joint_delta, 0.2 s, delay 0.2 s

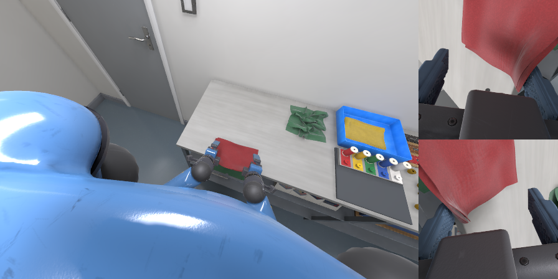R joints -40 -28 132 -30 -69 -48, 377 -98 871, 72 0 -70, 70 0 72, 94. L joints -39 -28 133 -29 -68 -49, 378 105 873, 72 0 -70, -70 0 -72, 94. Torso joints 657. Base. Camera 90 23 1564, 44 17 -88, 36 -93 0

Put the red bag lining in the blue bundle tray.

R479485491483510532462 L481484491484512531460 B500500500
